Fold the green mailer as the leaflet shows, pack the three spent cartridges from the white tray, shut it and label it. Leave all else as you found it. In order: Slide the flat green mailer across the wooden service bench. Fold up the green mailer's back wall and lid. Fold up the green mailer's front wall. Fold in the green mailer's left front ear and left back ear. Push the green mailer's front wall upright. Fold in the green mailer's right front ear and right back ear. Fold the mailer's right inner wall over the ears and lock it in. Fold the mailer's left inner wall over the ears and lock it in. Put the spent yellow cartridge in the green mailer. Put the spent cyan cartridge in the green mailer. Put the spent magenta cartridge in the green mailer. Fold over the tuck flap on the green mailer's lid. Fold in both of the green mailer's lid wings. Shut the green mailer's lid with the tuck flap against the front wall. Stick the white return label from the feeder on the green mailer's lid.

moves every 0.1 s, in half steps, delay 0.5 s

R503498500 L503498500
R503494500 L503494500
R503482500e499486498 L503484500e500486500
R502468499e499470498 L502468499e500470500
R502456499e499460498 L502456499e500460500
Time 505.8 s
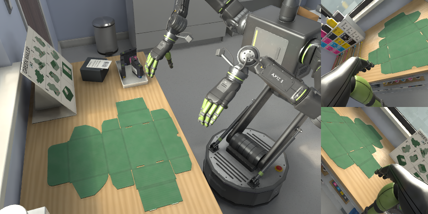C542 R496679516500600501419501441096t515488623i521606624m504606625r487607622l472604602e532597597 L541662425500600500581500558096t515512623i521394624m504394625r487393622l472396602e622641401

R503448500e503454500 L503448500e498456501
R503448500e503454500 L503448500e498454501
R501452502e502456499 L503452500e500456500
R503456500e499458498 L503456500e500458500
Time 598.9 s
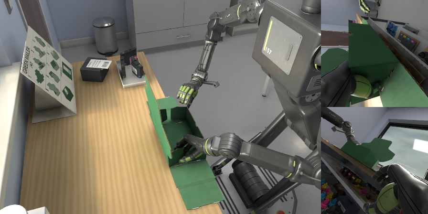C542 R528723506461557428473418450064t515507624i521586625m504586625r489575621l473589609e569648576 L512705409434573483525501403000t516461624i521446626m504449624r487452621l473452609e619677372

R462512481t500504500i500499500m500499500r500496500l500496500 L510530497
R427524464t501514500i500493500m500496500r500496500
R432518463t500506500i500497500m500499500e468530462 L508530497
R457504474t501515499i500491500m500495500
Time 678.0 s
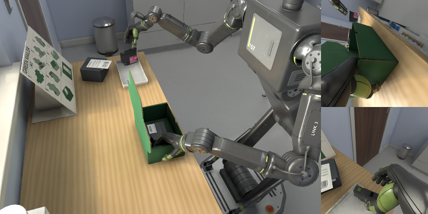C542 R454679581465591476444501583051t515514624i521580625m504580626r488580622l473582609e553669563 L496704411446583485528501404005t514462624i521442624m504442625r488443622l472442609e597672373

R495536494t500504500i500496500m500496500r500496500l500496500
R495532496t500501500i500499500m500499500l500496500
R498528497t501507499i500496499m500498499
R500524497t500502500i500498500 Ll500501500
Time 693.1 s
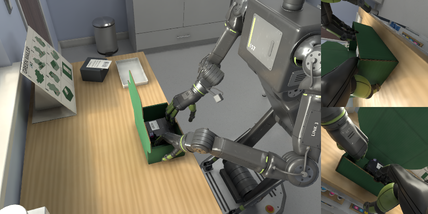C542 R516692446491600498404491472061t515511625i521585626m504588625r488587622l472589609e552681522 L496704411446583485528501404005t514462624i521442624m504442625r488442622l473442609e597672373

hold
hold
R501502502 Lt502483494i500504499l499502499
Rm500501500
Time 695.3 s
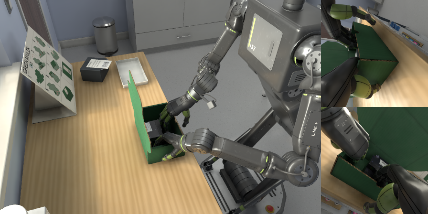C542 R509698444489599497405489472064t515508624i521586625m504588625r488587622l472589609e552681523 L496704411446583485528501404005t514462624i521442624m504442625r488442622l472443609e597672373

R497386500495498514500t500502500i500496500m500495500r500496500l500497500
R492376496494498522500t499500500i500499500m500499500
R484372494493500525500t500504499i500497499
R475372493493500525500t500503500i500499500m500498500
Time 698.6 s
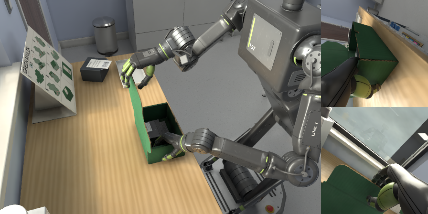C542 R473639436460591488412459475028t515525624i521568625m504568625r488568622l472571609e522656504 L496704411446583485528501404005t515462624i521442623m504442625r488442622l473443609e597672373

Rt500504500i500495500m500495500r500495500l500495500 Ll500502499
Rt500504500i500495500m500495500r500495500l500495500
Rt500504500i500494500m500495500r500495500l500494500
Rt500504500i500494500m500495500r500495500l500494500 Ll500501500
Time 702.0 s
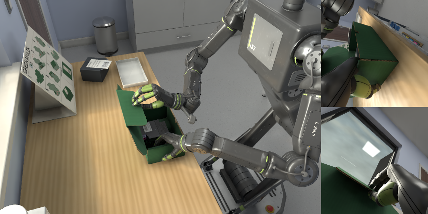C542 R473662435406521474480402495002t515537624i521553626m504555625r487553623l473554609e537672525 L496704411446583485528501404005t515462624i521442623m504442625r488442622l473442609e597672373

R590476522502500489500e534516520
R569484517501500492500t500516494i498488495m500493497r501496498e529514513
R533494508
hold
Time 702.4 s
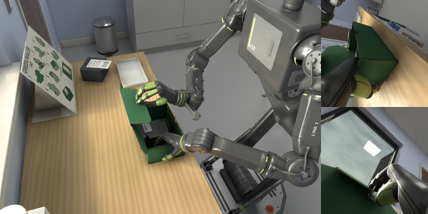C542 R482657438407525474476403494001t516537624i522552625m504554625r487552622l473554609e539674529 L496704411446583485528501404005t514462624i521442623m504442625r488442622l472442609e597672373

hold
R499500498t501512496i499492497m500496498r500497499 Lt502487496i499503499m500504498r500503499
R496498498t500504499i500497499m500499499r500499500 L503508500t501496499i500501500m500501500r500501500
R496496498502500499500t500499500i500501500m500501500r500501500l500501500 L503504500t500501500i500499500m500499500r500499500l500499500
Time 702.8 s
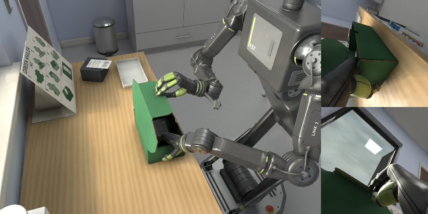C542 R496654442408530474471405493000t515537624i521551625m504551624r488551622l473554609e544676532 L496704411446583485528501404005t515462624i521442623m504442625r488442622l472442609e597671373

R499494498t500497500i500503500m500503500r500503500l500504500 L502498499t500503500i501497500m500497500r500497500l500497500
R506492501t500495500i500505500m500505500r500505500l500506500 L504486499500500503500t500504500i500495500m500495500r500495500
R515488504499498498500t500486500i501519499m500514500r500518500l499514501 L504468499t500514499i500487501m500489500r500490500l498487500
R531480509t500490501i500518500m500515501l498514501 L507436500t500512500r500490500l499488500
R542476514t500494500i499512500r500511499l500511500 L512410499500500500500t500508500i500494501l500491500
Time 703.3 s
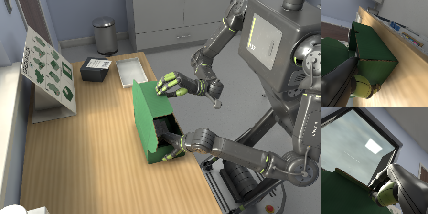C542 R495654442408530474471405493000t515536624i521551625m504552624r487551622l473554609e544676532 L496704411446583485528501404006t514463625i521442624m504442625r488442622l472442609e597671373

R531480519497494490500i499503501r500504499 L514420499500500497500i500500501l501497500e482476476
R510488525495488476500i500499500 L513446498503500493500
R486494549491482464500i500499500r500501500l500501500e487478564 L510466497503500490500
R469496577487476455500e477454605 L510476497503500488500
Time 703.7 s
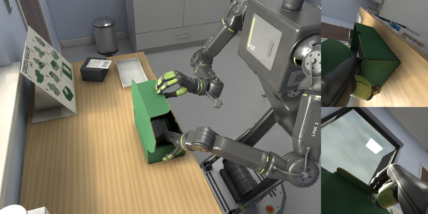C542 R496652441409531474470405492014t515530624i522559625m504559624r487559622l473561609e544676532 L497701411446583485528501404018t514469625i521436624m504436625r488436622l472437609e598671372

R459494604486474453500e479424646 L513482498503500488500
R453496620488474452500e504402667 L513486498503500488500
R450500622487474451500e533386666 L515486497503500488500
R450500619487474451500e549366650 L517486493503500488500
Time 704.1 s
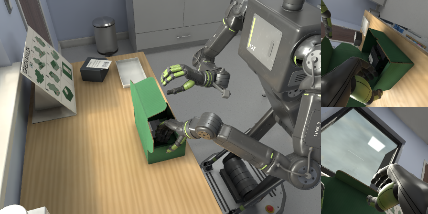C542 R502649445413539469462408492031t515524624i521571626m504569625r487570621l473572609e546677536 L499685410447584486528501404032t514477625i521430625m504430625r488429622l472428609e595667368

R450500605488474452500e536344619 L517486490503500488500
R452498584488474452500 L516488488503500488500
R459496552489482461500 L515488487503498493500
R470496527491488470500 L515488487503496500500
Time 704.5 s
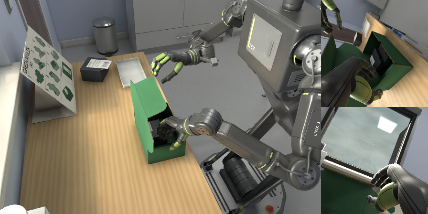C542 R494650465439562451434426489031t515524624i521570625m504570625r487571621l472572609e544662565 L502682409455589488528502404032t514477625i521430625m504430625r488429622l472428609e592664366

R478502511491488474500 L516486488506496505500
R474506501492492476500 L523480481510490520500
R466510490492496476500 L533474471511484539500
R459514478492496476500 L541468461513480549500
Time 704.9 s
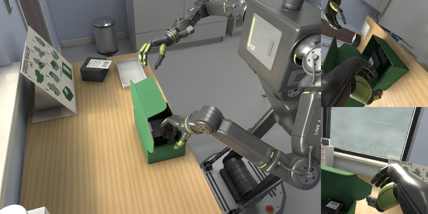C542 R484652487476573436414453479031t515524624i521570625m504570625r487571621l472572609e551629591 L506679408464593491528501404032t514477625i521430625m504430625r488429622l472428609e591662364

R452516468492498476500 L542464452515478551500
R449520453492498476500 L543462447515478551500
R449522443492496479500 L542460445513478549500
R467514457495498486500 L530472459507484534500
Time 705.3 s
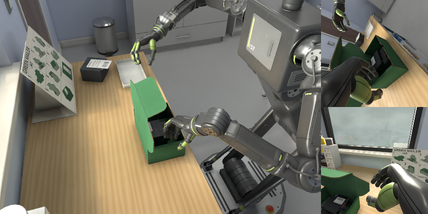C542 R478652491496571430408470474031t515524624i521570625m504570625r487571621l472572609e547621592 L509676405458591493532508406032t514477625i521430625m504430625r488429622l472428609e598662361

R488504484 L512488482
L502496496501498504500
R502498503500500500500
hold
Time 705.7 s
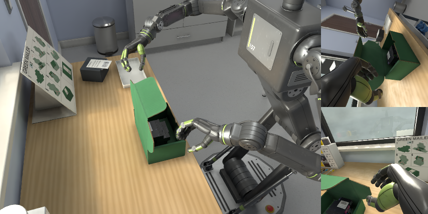C542 R468656484511566426405486473031t515524624i521570625m504570625r487571621l472572609e537631582 L517668395429570493539531413032t514477625i521430625m504430625r488429622l472428609e628663362

hold
hold
hold
L504498502
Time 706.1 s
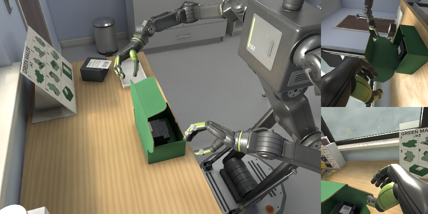C542 R463658478516564425404492473031t515524624i521570625m504570625r487571621l472572609e532635576 L520664390420559490540540418032t514477625i521430625m504430625r488429622l472428609e638663365

L506496501
hold
hold
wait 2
L501496502
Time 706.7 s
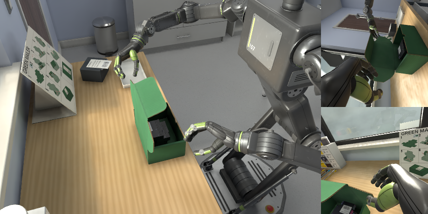C542 R463658478516564425404492472031t515524624i521570625m504570625r487571621l472572609e532635576 L520664390420559490540540418032t514477625i521430625m504430625r488429622l472428609e638663365

L502492506504502502500
L500486510507504503500
L498482514509506506500e494496495
L497476517512506506500e493494490
L497470520516506508500e492492489
L496466522519508509500e491492487
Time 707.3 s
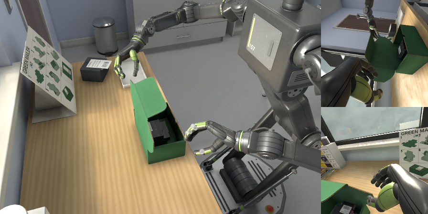C542 R463658478516564425404492472031t515524624i521570625m504570625r487571621l472572609e532635576 L520663390420559490540541418032t514477625i521430625m504430625r488429622l472428609e639663365

L496460522523508508500e488490487
L495456521526508509500e488490487
L493454517526508509500e486488483
L492452513529506509500e486488483
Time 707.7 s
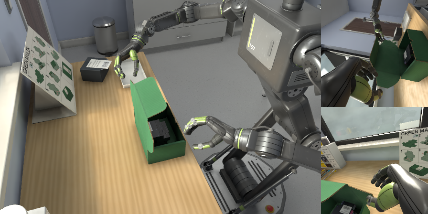C542 R463658478516564425404492472031t515524624i521570625m504570625r487571621l472572609e532635576 L519659394417556498535549420032t514477625i521430625m504430625r488429622l472428609e637662364

L493450510532504507500e486488483
L492450503534502503500e487486482
L489452498536500501500e486484483
L487456492534498500500e486482483
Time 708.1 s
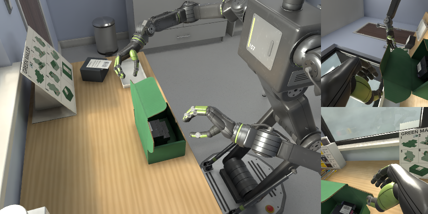C542 R463658478516564425404492472031t515524624i521570625m504570625r487571621l472572609e532635576 L518650399414550513526564428032t514477625i521430625m504430625r488429622l472428609e635660361

L486462488534496495500e487482482
L483468483536494491500e486480481
L482474478535492487500e486478481
L480482475533490484500e487478482
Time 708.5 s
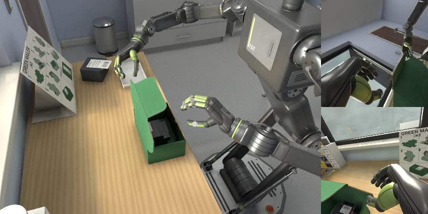C542 R463658478516564425404492472031t515524624i521570625m504570625r487571621l472572609e532635576 L515639401413542526522581445032t514477625i521430625m504430625r488429622l472428609e632656357

L480490472533488481500e488476484
L480500472531488478500
L482510476528490475500
L485516476526490471500e491474484
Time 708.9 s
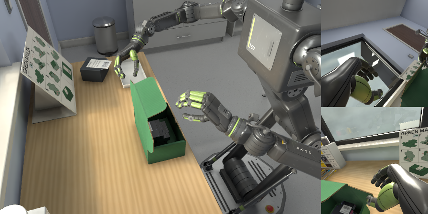C542 R463658478516564425404492472031t515524624i521570625m504570625r487571621l472572609e532635576 L511632398414538534528591469032t514477625i521430625m504430625r488429622l472428609e629652353

L488520477522490469500e492474486
L493524480521492468500e493474487
L497528485521494468500e495474486
L499530488519496469500e493476487
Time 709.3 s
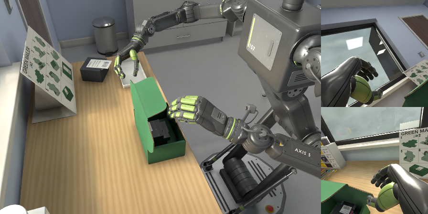C542 R463658478516564425404492472031t515524624i521570625m504570625r487571621l472572609e532635576 L506631392418543537544590493032t514477625i521430625m504430625r488429622l472428609e627646349

L504530492516496471500e496478491
L509528496513498471500e499480491
L512526496513500471500e499480491
L513524498513500473500e498482494
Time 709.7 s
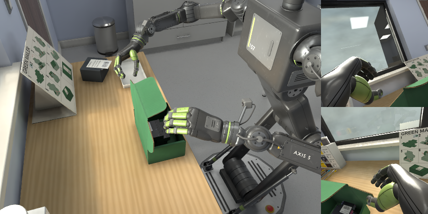C542 R463658478516564425404492472031t515524624i521570625m504570625r487571621l472572609e532635576 L504637387427555540564576512032t514477625i521430625m504430625r488429622l472428609e625641346

L513520501511500477500e498482494
L512518503509500481500e498484494
L512514503507502483500e499490496
L512510503507502485500
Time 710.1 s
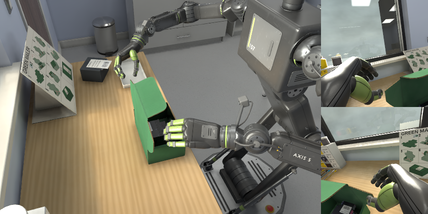C542 R463658478516564425404492472031t515524624i521570625m504570625r487571621l472572609e532635576 L505644386440565546579558521032t514477625i521430625m504430625r488429622l472428609e625636343

L511506502505502489500
L510504503503500493500
L505500504502500496500
hold
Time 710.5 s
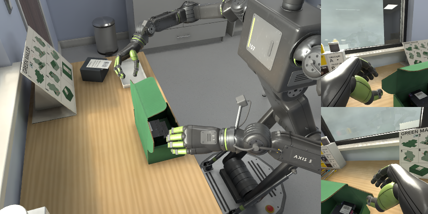C542 R463658478516564425404492472031t515524624i521570625m504570625r487571621l472572609e532635576 L508649386451570552587542525032t514477625i521430625m504430625r488429622l472428609e624632342

L502498499
hold
L503498500
hold
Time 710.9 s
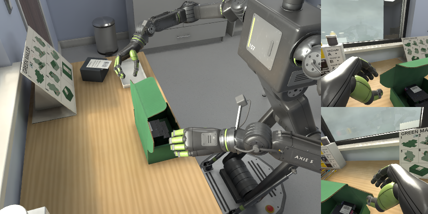C542 R463658478516564425404492472031t515524624i521570625m504570625r487571621l472572609e532635576 L510651387457572554590534526032t514477625i521430625m504430625r488429622l472428609e625630341

hold
hold
L501496502
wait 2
L496500501502500499500
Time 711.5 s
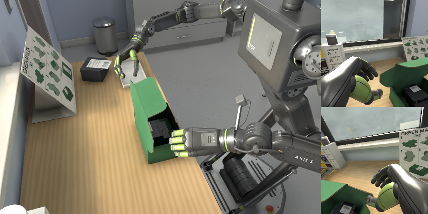C542 R463658478516564425404492472031t515524624i521570625m504570625r487571621l472572609e532635576 L510651387458572555591534526032t514477625i521430625m504430625r488429622l472428609e625630341

R504496502 L460504496508500494500
R505496504500502500500 L425508495515502487500
R504498505 L417512501520504483500
R502500503500502500500 L429514507520506483500
R505498504 L449518515520504483500
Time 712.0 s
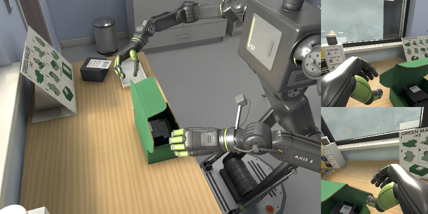C542 R463658478516564425404492472031t515524624i521570625m504570625r487571621l472572609e532635576 L510651387458572555591534526032t514477625i521430625m504430625r488429622l472428609e624630341

R507498500500500503500 L465518520518502484500
R508506487 L480520524510502490500
R507518475 L488524528
R508524470 L491526529502498499500
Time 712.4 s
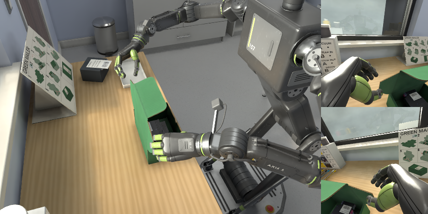C542 R464658478516564425404492473031t515524624i521570625m504570625r487571621l472572609e532635577 L495654387466569564594521527032t514477625i521430625m504430625r488429622l472428609e610640344

R508524470 L491524529
R508524470500502500500e490514483 L493522527500500500500
R507522473 L494520526
R506510484500500500500 L497512517
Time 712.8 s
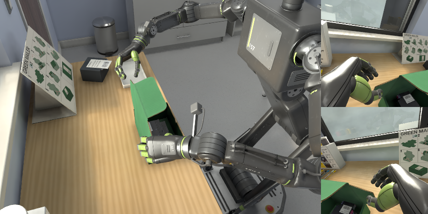C542 R465659477515564425404491474031t515524624i521570625m504570625r487571621l472572609e532635577 L488658392475564572596509526032t514477625i521430625m504430625r488429622l472428609e598645349

hold
R503498500
hold
hold
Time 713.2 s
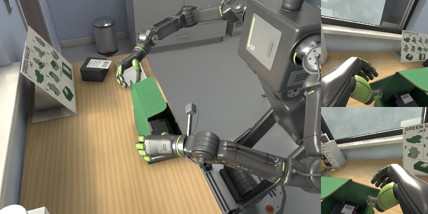C542 R466665470514564424404491474031t515524624i521570625m504570625r487571621l472572609e531639573 L485664398475564573596508526032t514477625i521430625m504430625r488429622l472428609e595649352

hold
L502498499
hold
L502498499
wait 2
Rt500504500i500495500m500495500r500495500l500495500 Lt501494500i500505500m500505500r500506500l500505500
hold
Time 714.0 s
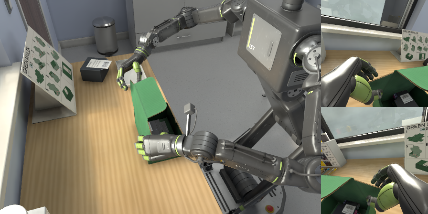C542 R466666469515564425404491474031t515524624i521570625m504570625r487571621l472572609e530640572 L485665399475564572596509526032t514477625i521430625m504430625r488429622l472428609e594650353

Rt500504500i500495500m500495500l500495500 Lt500494500i500506500m500505500r500506500l500505500
Rt500504500i500495500m500495500r500495500l500495500 Lt500495500i500506500m500505500r500506500l500505500
Ri500495500m500495500l500495500 Lt500496500i500506500m500505500r500506500l500505500
Rt500503500i500495500m500495500r500495500l500495500 Lt500495500i500506500m500505500r500506500l500505500
Rt500503500i500495500m500495500r500495500l500495500 Lt500495500i500506500m500505500r500506500l500505500
Rt500504500i500494500m500495500r500495500l500495500 Lt500495500i500506500m500505500r500506500l500505500
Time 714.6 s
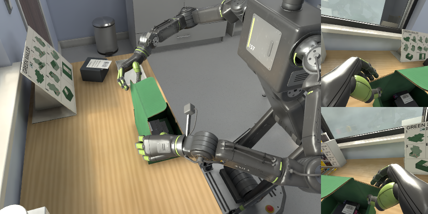C542 R466666469515564425404491474023t515527624i521566625m504565625r487566621l472568609e530640572 L485665399474564572596509526023t515472625i521435626m504434625r488434622l472432609e594650353

Rt500504500i500494500m500495500r500495500l500495500 Lt500495500i500506500m500505500r500506500l500505500
Rt500504500i500494500m500495500r500495500l500495500 Lt500495500i500505500m500505500l500505500
Rt500504500i500495500m500495500r500495500l500495500 Lt500498500m500505500l500505500
Rt500504500i500498499r500495500 Lt500493497i499505498m500501499r500504499l500506500
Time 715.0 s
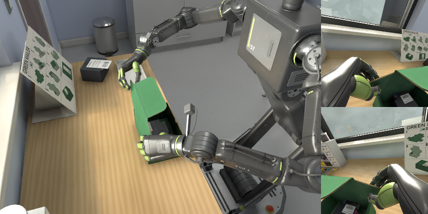C542 R466666469515564425404491474014t515531624i521560626m504559625r487561621l472562609e530640572 L485665399474564572596509526011t515466625i521442626m504440625r488442622l472438609e594650353

Rt500504500m500499500r500497500 Lt501486494i499508496m501501498
Rt500506498i500494498m500498499r500495500l500495500 Lt502480491i499510495m501502497
Rt501513495i499492497m500496498 Lt502481493r501503499
Rt502519492i499490496m501495497 Li499511496r501504498
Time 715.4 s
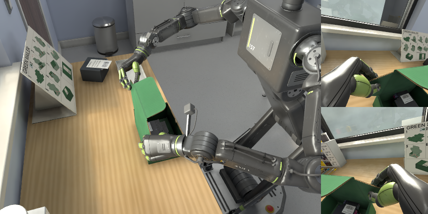C542 R466666469514564425404491474003t515535624i521553626m504553626r487555622l472556609e530640572 L485665399474564572596509526001t515462625i521447626m504446626r488448622l472445609e594650353

Rr501497499
Rt502520492i499490496m500496498
Rt502519493r501497499
hold
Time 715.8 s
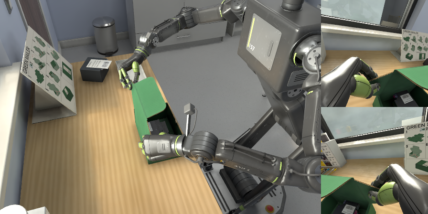C542 R466666469514564425404491474000t515536625i521550626m504551625r487550622l472551610e530640572 L485665399475564572596509526000t515461624i521448625m505447624r487449622l472450609e594650353

hold
hold
hold
hold
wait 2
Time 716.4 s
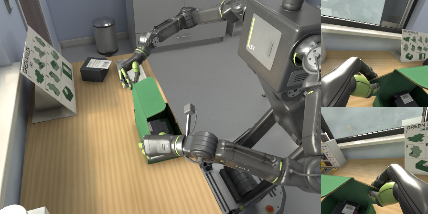C542 R466666469515564425404491474000t515537624i520549625m503550625r488548622l472549609e530640572 L485665399474564572596509526000t515461624i521448626m505447624r487449622l472450609e594651353

R513500501502516496500 L511498505500482497500
R520502500501534492500 L519498509502464496500
R526502501500542493500 L521498512504458495500
R524502500500544493500t501520493i500492497m501497499r500496498 L519498513505456494500
R522502496500546493500 L516498516505456494500
R521504495499546491500 L513500515505456494500m500502500l501502499
R521504492495544489500 L513500515508456494500
R521504492491542487500 L513498518513456493500
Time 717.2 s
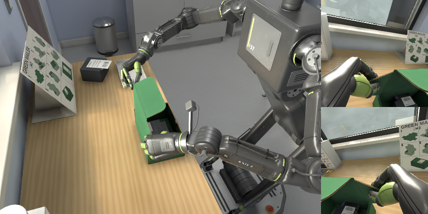C542 R468666469507564424401494486000t515537624i520549625m503550625r488549622l472549609e532642573 L486665400466564569592507538000t515461624i521448626m505447624r487449622l472450609e597652353

R522504489489542485500 L511498519517458493500
R519506486488542484500 L510500520519458492500
R520506483488542484500 L509500523519458492500
R522506482488540484500t502521492i499494498m500498499r502495498 L509500526518458494500
